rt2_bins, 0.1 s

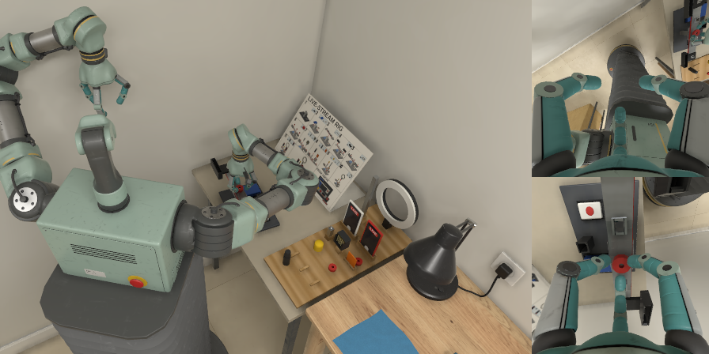R 509 -190 159, -1 0 -100, 1 100 0, 30, tips 0 -24 147, 19 9 145, -21 12 147. L 364 170 571, -1 0 -100, 69 -72 -1, 59, tips 0 38 139, 32 -19 139, -32 -19 139. Base. Camera -520 -392 1340, 68 7 -73, 17 -98 6

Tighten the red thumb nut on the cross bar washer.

0 128 128 128 128 128 128 193 128 128 128 129 129 128 128 128 128 128 128 128 128 128 128 149 128 128 128 128 128 128 128 128 128 128 128 128
